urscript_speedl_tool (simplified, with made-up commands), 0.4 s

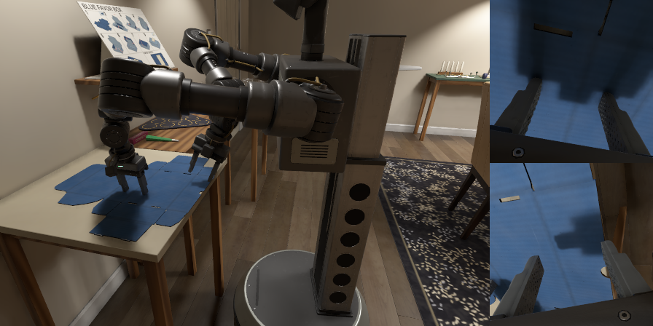R -144 437 842, -39 92 -5, 90 37 -24, 62. L -348 465 785, 4 99 17, -96 0 26, 60. Base. Camera 1242, 0 43 90, 100 -1 0

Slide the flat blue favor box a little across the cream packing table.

right: speedl(in_tool([0.005, 0.061, -0.004, 0.15, 0.02, -0.05]), a=5)
right: rq_move(112)
left: speedl(in_tool([0.003, 0.002, 0.012, -0.01, 0.00, -0.04]), a=5)
left: rq_move(116)
set_base([0.000, 0.000, 0.000])
